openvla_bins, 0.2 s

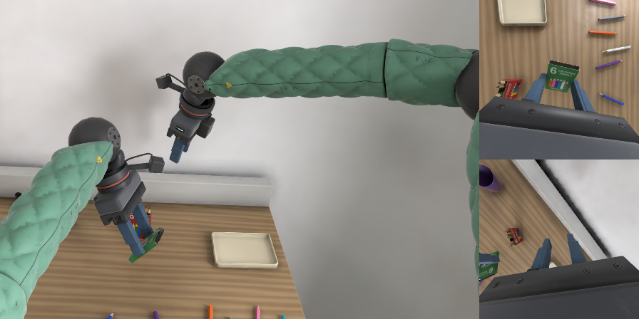R -128 -18 1163, -31 68 67, 36 -57 74, 32. L -183 151 1023, 33 87 37, -15 44 -89, 48. Camera 697, 13 -88 -46

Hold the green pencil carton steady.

127 129 127 126 126 127 74 125 126 127 130 112 104 104
